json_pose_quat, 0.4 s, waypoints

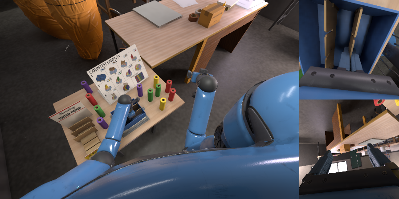R 474 -458 1190, 68 -42 -60, 52 85 0, 94. L 472 -14 921, 0 0 -100, -96 -29 0, 7. Base. Camera 93 -23 1755, 48 -17 -86, -34 -94 0
{"right": {"position": [0.474, -0.458, 1.190], "rotation": [0.430, 0.242, 0.861, -0.123], "gripper": 0.094}, "left": {"position": [0.472, -0.014, 0.921], "rotation": [0.000, 0.803, -0.595, 0.000], "gripper": 0.007}, "base": [0.000, 0.000, 0.000]}

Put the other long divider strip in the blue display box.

{"right": {"position": [0.475, -0.458, 1.190]}, "left": {"gripper": 0.022}}
